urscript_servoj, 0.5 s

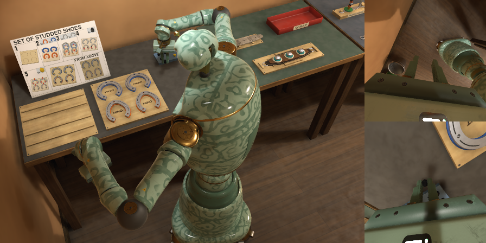R joints 95 75 -95 111 -125 99 -105, 429 -392 72, 1 -1 -100, 93 36 1, 14. L joints 118 90 -109 128 127 -111 52, 343 400 126, 0 0 -100, -38 -93 0, 35. Torso joints 314. Base. Camera -225 915 1303, 25 -59 -77, -92 -38 -1
servoj([1.6528, 1.3075, -1.6569, 1.9317, -2.1774, 1.7305, -1.8343]) # right
rq_move(224) # right
servoj([2.0660, 1.5776, -1.9016, 2.2357, 2.2192, -1.9401, 0.8996]) # left
rq_move(175) # left
set_torso([0.314])
set_base([0.000, 0.000, 0.0000])

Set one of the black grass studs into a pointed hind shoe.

servoj([1.7231, 1.0562, -1.7514, 2.2100, -2.2002, 1.7147, -2.2335]) # right
rq_move(237) # right
servoj([2.0694, 1.5795, -1.8983, 2.2362, 2.2253, -1.9461, 0.9015]) # left
set_torso([0.312])
set_base([0.000, 0.000, 0.0003])
